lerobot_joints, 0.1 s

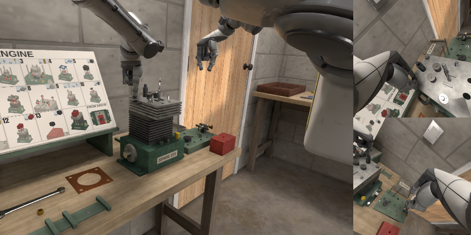R joints 110 81 -109 134 61 -58 87, 592 -247 352, 0 1 -100, 100 -1 0, 11, tips 15 31 134, 16 70 135, 7 47 80, -11 44 71. L joints 97 46 -101 104 63 -41 63, 697 16 256, -1 0 -100, -84 55 1, 1, tips 17 -38 133, 17 -63 135, 7 -47 74, -11 -43 65. Torso joints 692. Base. Camera 42 512 422, 64 -71 -29, -73 -68 6
{"right_j1.pos": 109.7, "right_j2.pos": 81.0, "right_j3.pos": -108.9, "right_j4.pos": 134.3, "right_j5.pos": 61.2, "right_j6.pos": -58.3, "right_j7.pos": 86.8, "right_grip.pos": 10, "right_thumb_x.pos": 15.3, "right_thumb_y.pos": 31.1, "right_thumb_z.pos": 134.3, "right_index_x.pos": 16.2, "right_index_y.pos": 69.8, "right_index_z.pos": 135.5, "right_middle_x.pos": 7.2, "right_middle_y.pos": 46.6, "right_middle_z.pos": 80.0, "right_ring_x.pos": -10.7, "right_ring_y.pos": 43.6, "right_ring_z.pos": 71.1, "left_j1.pos": 97.0, "left_j2.pos": 45.6, "left_j3.pos": -100.7, "left_j4.pos": 104.2, "left_j5.pos": 63.3, "left_j6.pos": -41.2, "left_j7.pos": 62.8, "left_grip.pos": 1, "left_thumb_x.pos": 16.6, "left_thumb_y.pos": -38.3, "left_thumb_z.pos": 133.5, "left_index_x.pos": 17.3, "left_index_y.pos": -63.2, "left_index_z.pos": 134.7, "left_middle_x.pos": 6.8, "left_middle_y.pos": -47.4, "left_middle_z.pos": 73.6, "left_ring_x.pos": -10.9, "left_ring_y.pos": -43.4, "left_ring_z.pos": 65.2, "t1.pos": 692.3, "forward.pos": 0.0, "left.pos": 0.0, "turn_left.pos": 0.0}

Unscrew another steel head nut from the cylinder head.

{"right_j1.pos": 109.7, "right_j2.pos": 81.0, "right_j3.pos": -108.9, "right_j4.pos": 134.3, "right_j5.pos": 61.1, "right_j6.pos": -58.3, "right_j7.pos": 86.8, "right_grip.pos": 11, "right_thumb_x.pos": 15.3, "right_thumb_y.pos": 31.7, "right_thumb_z.pos": 134.3, "right_index_x.pos": 16.0, "right_index_y.pos": 68.9, "right_index_z.pos": 135.4, "right_middle_x.pos": 7.1, "right_middle_y.pos": 46.7, "right_middle_z.pos": 79.9, "right_ring_x.pos": -10.9, "right_ring_y.pos": 43.5, "right_ring_z.pos": 70.6, "left_j1.pos": 96.3, "left_j2.pos": 41.6, "left_j3.pos": -98.7, "left_j4.pos": 105.6, "left_j5.pos": 55.7, "left_j6.pos": -60.4, "left_j7.pos": 91.7, "left_grip.pos": 0, "left_thumb_x.pos": 17.5, "left_thumb_y.pos": -47.7, "left_thumb_z.pos": 130.6, "left_index_x.pos": 18.3, "left_index_y.pos": -55.2, "left_index_z.pos": 131.7, "left_middle_x.pos": 6.8, "left_middle_y.pos": -47.4, "left_middle_z.pos": 70.6, "left_ring_x.pos": -10.9, "left_ring_y.pos": -44.5, "left_ring_z.pos": 62.2, "t1.pos": 692.3, "forward.pos": 0.0, "left.pos": -0.1, "turn_left.pos": 0.0}
